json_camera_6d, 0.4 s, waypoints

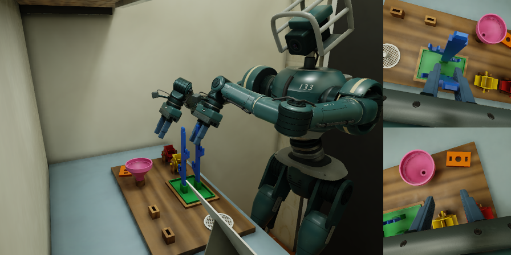R -130 23 1161, -45 89 10, -39 -30 87, 46. L 12 44 1006, -45 89 8, -43 -29 85, 23. Base. Camera 588, 0 -95 -32
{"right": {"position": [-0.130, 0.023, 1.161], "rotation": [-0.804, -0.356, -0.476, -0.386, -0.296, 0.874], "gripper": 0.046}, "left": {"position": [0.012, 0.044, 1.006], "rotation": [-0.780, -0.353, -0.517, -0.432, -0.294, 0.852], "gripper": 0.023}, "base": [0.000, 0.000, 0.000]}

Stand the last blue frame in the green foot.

{"right": {"position": [-0.130, 0.023, 1.161], "rotation": [-0.802, -0.356, -0.479, -0.389, -0.295, 0.872], "gripper": 0.046}, "left": {"position": [0.012, 0.044, 1.006], "rotation": [-0.782, -0.349, -0.517, -0.432, -0.294, 0.853], "gripper": 0.041}, "base": [0.000, 0.000, 0.000]}
